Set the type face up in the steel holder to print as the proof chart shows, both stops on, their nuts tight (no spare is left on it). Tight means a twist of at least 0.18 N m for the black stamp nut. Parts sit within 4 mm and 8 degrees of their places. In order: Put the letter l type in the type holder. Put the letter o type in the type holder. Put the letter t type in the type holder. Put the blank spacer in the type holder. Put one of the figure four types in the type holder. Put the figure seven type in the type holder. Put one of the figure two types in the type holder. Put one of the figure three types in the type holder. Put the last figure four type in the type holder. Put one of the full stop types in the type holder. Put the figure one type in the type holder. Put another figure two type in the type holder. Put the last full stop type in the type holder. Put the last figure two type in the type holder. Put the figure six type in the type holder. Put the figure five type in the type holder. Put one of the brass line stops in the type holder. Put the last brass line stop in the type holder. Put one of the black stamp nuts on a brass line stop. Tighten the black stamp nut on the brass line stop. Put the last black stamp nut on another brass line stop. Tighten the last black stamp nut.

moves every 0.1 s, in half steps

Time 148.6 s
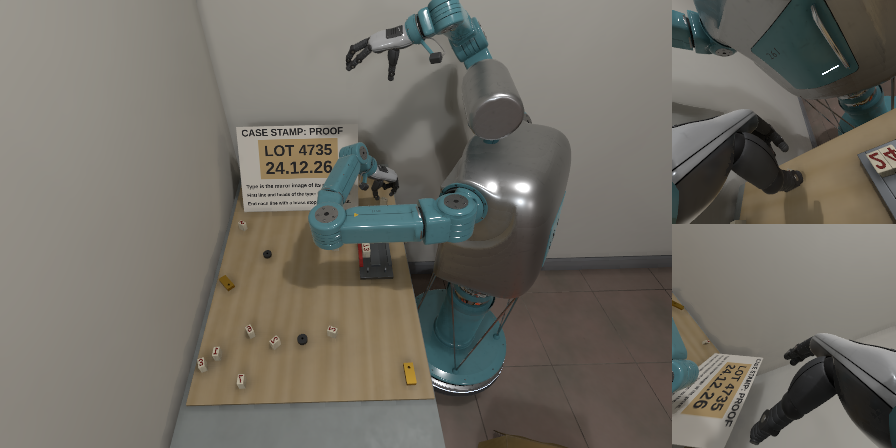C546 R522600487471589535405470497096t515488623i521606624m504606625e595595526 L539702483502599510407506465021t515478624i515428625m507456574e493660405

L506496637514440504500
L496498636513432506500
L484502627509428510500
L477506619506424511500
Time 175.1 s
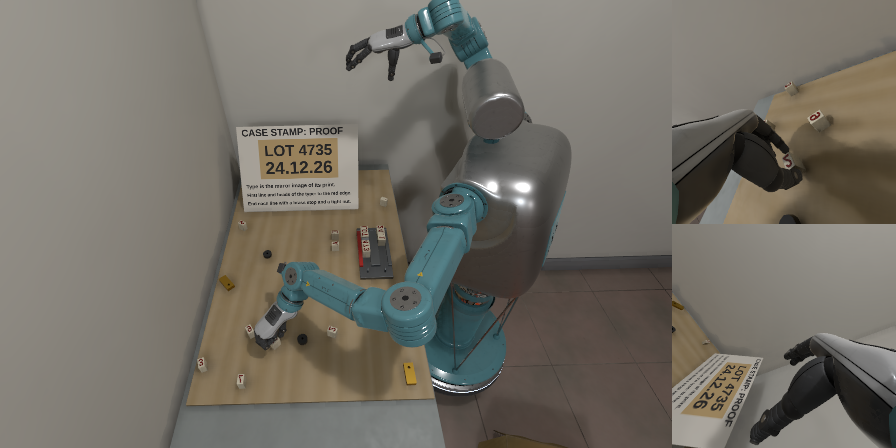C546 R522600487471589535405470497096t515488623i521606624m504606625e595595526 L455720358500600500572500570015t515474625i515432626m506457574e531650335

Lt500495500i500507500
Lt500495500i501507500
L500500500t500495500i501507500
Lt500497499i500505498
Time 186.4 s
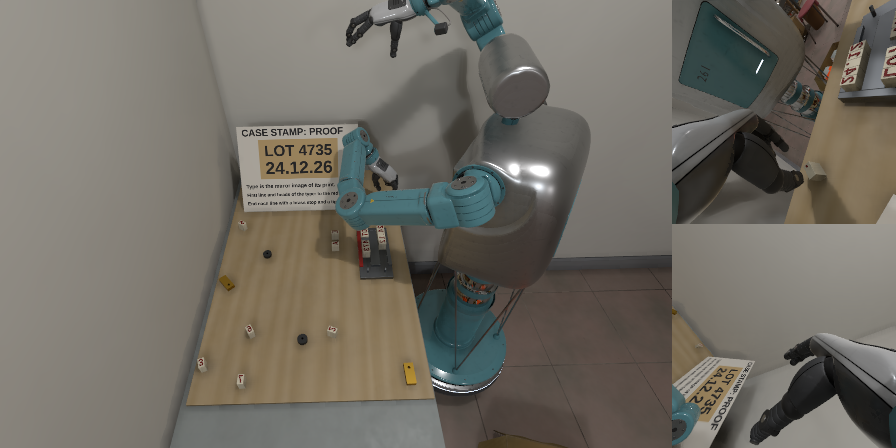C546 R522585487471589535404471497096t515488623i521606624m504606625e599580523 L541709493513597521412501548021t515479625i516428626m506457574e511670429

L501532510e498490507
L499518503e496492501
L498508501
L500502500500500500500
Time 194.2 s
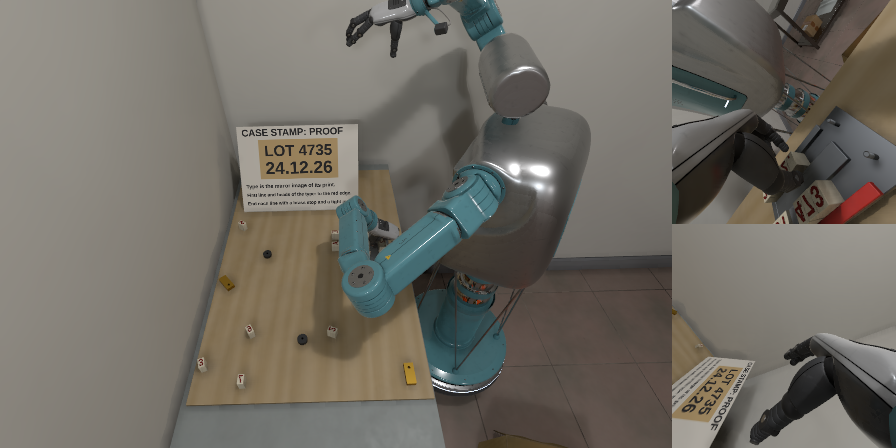C546 R522585487471589535404471497096t515488623i521606624m504606625e599579523 L534715435499596529400500497021t516479624i515428626m506457574e514658355

L487446492496486499500
L458454476489462497500
L432470459482438497500
L426486452482430495500
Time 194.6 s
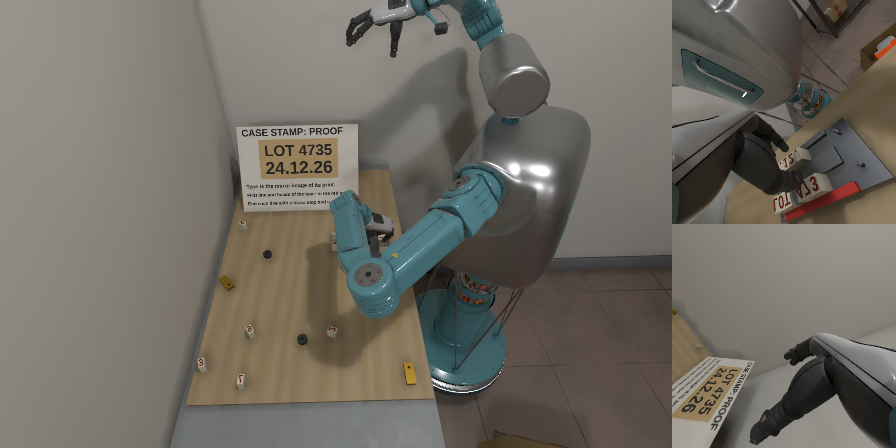C546 R522585487471589535404471497096t515488623i521606624m504606625e599579523 L526706430494598520404500471021t516479624i515428626m506457574e516648348

L435496454486434494500
L455500466490452495500
L474500479495470497500
L487500487497484499500
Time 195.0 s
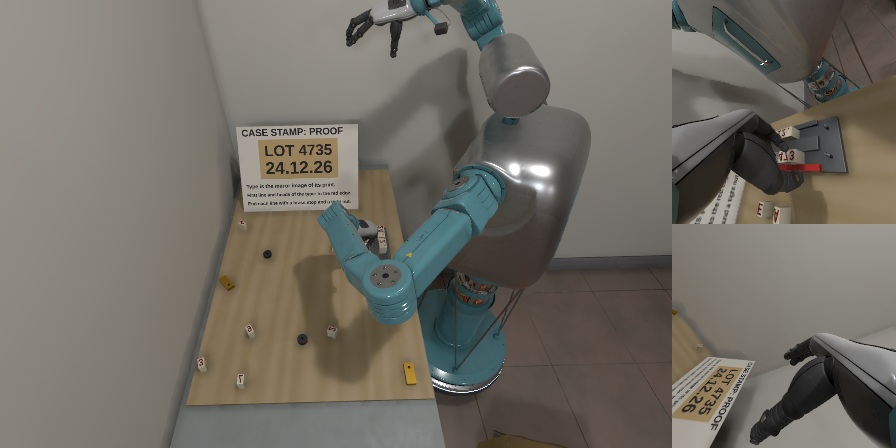C546 R522585487471589535404471497096t515488623i521606624m504606625e599579523 L515705422492599510421499439021t516479624i515428626m506457574e522641342

L493500492498490501500
L494500494498492501500
L494500494499492498500
L492500488499486498500
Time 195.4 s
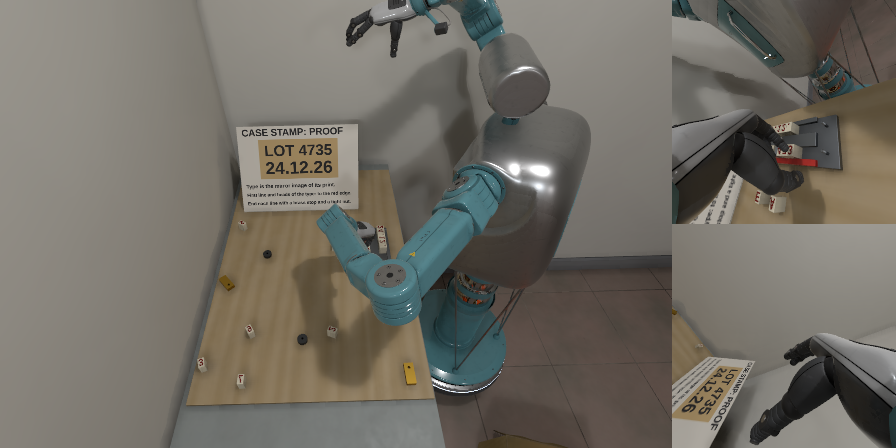C546 R522585487471589535404471497096t515488623i521606624m504606625e599579523 L514705421492599508425499433021t516479624i515428626m506457574e523639340

L488500481497478499500
L479500469497464497500
L473500454496448495500
L467500437496428495500
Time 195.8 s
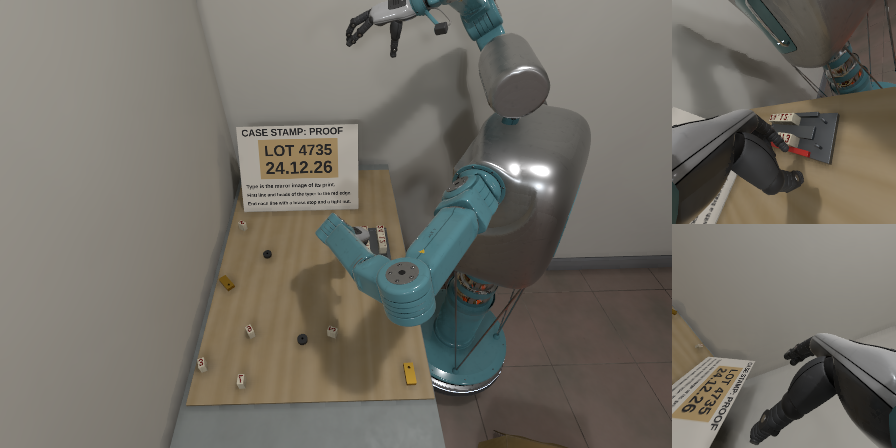C546 R522585487471589535404471497096t515488623i521606624m504606625e599579523 L510705414493600504445499417021t516479624i515428626m506457574e529632336

L465500423498414494500e573428466
L465500412499408496500
L469500409501404496500
L471500409501404496500
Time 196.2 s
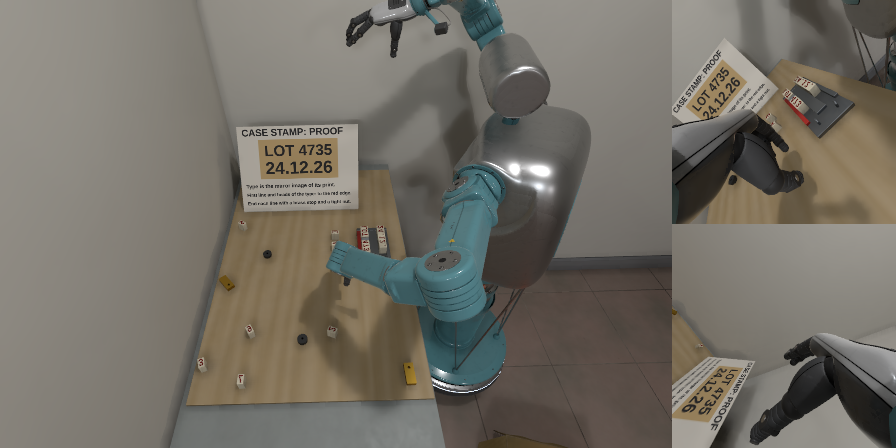C546 R522585487471589535404471497096t515488623i521606624m504606625e599579523 L503705396496600499507499400021t516479624i515428626m506457574e544617331

L470500407501404497500
L470500407501404497500
L471500409502406499500
L473510416502414499500
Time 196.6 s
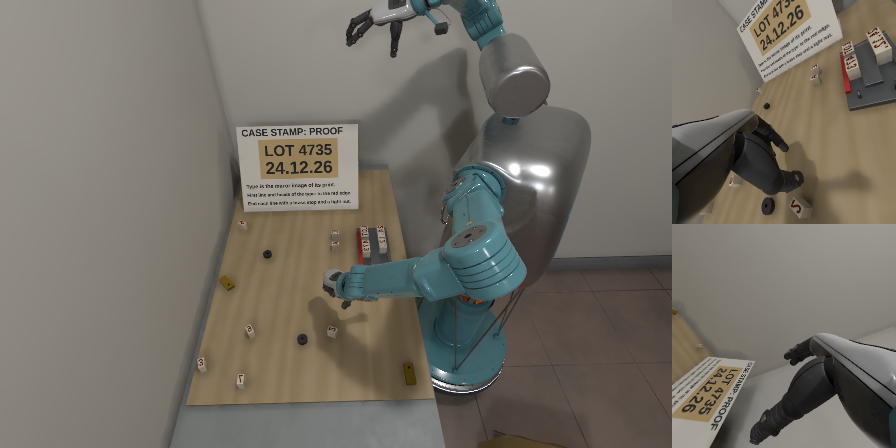C546 R522585487471589535404471497096t515488623i521606624m504606625e599579523 L497705377499600499570500429021t516479624i515428626m506457574e552604333

L477520428502426499500e464464533
L484532451500448500500e461492521
L493540471500470500500
L496534489500488500500
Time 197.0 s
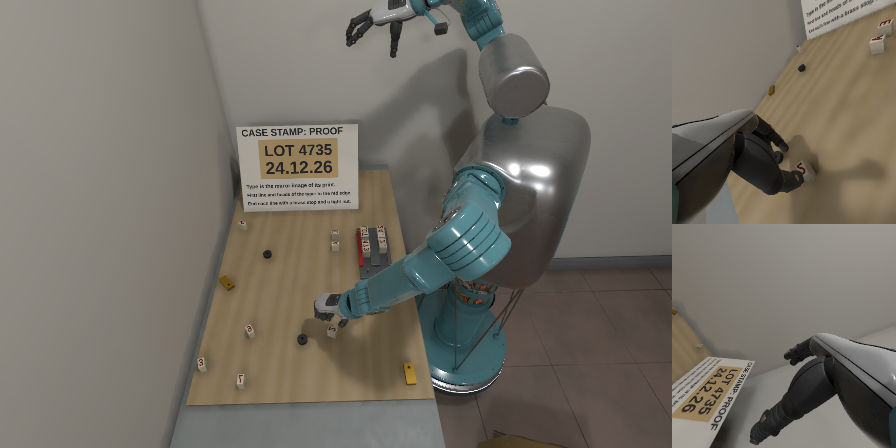C546 R522585487471589535404471497096t515488623i521606624m504606625e599580523 L493711366500600500593500462021t516479624i515428626m506457574e545601337

L497520497500496500500
L500510500
hold
hold
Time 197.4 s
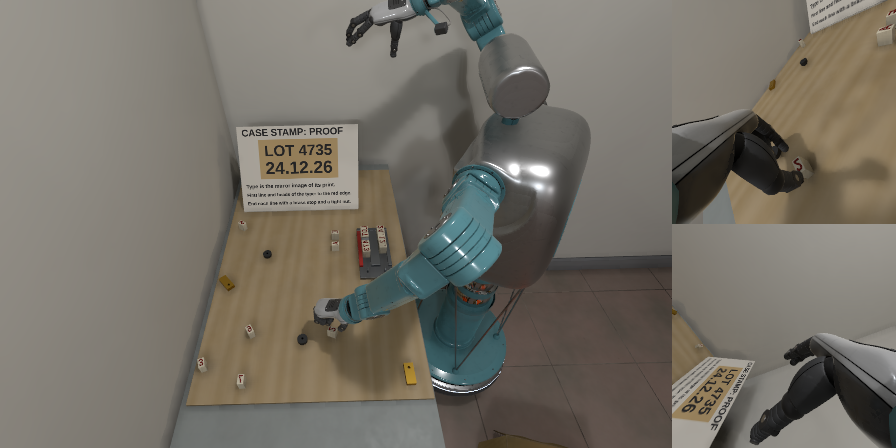C546 R522585487471589535404471497096t515488623i521606624m504606625e599580523 L493714365500600500593500464021t516479624i515428626m506457574e544603337

hold
hold
L501510502498506501500
L499520503498508501500
L498526501500506500500
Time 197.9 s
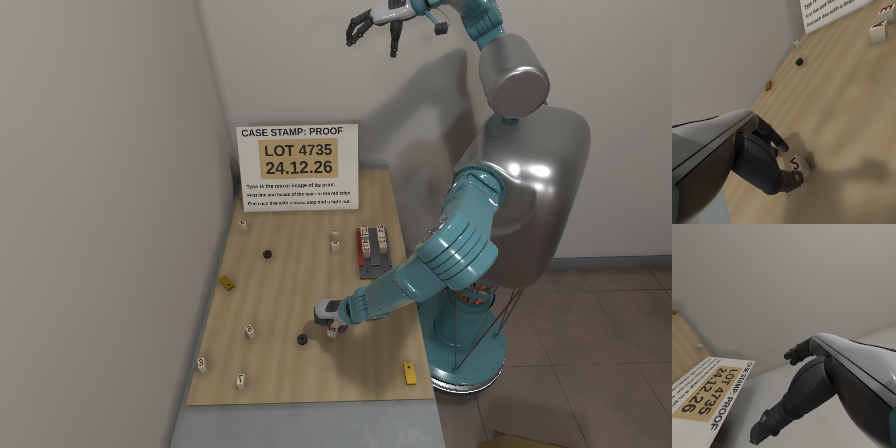C546 R522585487471589535404471497096t515488623i521606624m504606625e599580523 L493717365500600499592500461021t516479624i515428626m506457574e543605336

L500526500t500498500i500503500
L500520500t500495500i500505500
L500514500i500506500
L500508500t500496500i500506500
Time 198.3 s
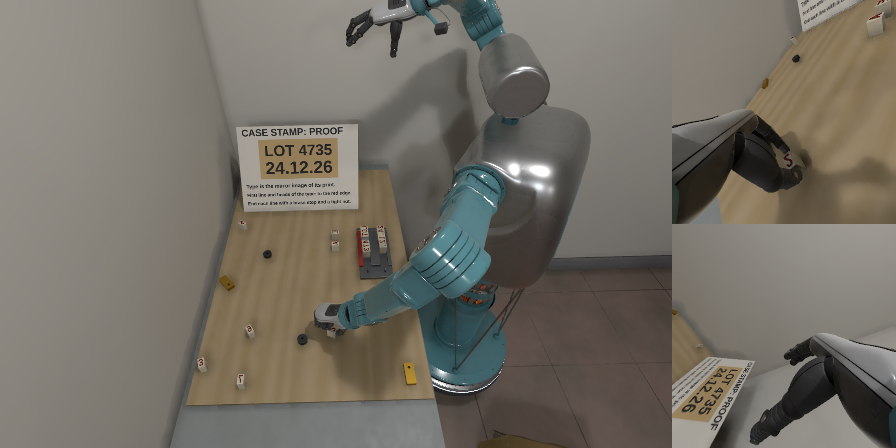C546 R522585487471589535404471497096t515488623i521606624m504606625e599580523 L493721365500600500592500460014t516474624i516433626m506457574e541609335

Lt500497500i500506500
Lt499497500i500506500
Lt499499500i499502499
Lt500497499i500504498
